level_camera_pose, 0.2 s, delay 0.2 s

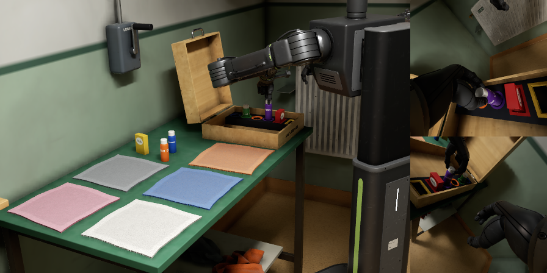R 448 550 2232, 0 100 0, -97 0 25, 37, tips 13 14 105, 20 64 106, 5 65 106, -9 34 55, -18 33 50. L 243 594 2108, 0 100 0, 1 0 -100, 17, tips 11 -22 104, 20 -51 105, 6 -53 105, -8 -36 47, -19 -36 43. Base. Camera 1532, -1 33 94, 100 4 0
R612637808500600500403500525037t500500500i500500500m500500500r500500500l500500500 L561649777500600500501500400017t500500500i500500500m500500500r500500500l500500500 B500500500

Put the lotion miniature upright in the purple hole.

R612637808500600500403500525038 L561652777500600500501500400002t501485496i498508497m499507497l500501501
